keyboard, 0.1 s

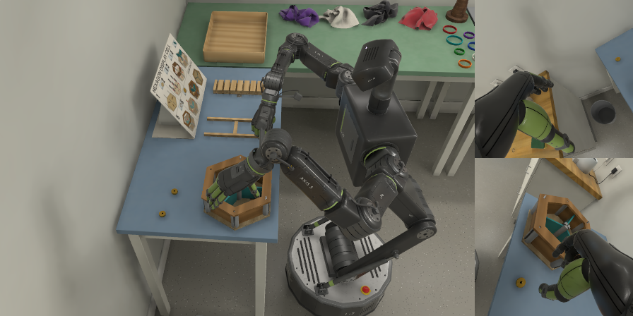R 76 1202 1175, -1 100 0, -39 -1 -92, 34, tips 15 12 125, 15 79 125, 6 43 74, -10 40 66, -21 39 59. L -36 919 687, 1 100 0, 100 -1 9, 96, tips 15 12 123, 21 -106 124, 4 -106 125, -13 -107 122, -28 -104 102. Base. Camera 2207, -2 75 67, 100 3 0

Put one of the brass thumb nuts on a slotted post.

R> d1 f20 w3 q1 x8 thumb 1 3 -1 index 0 -2 0
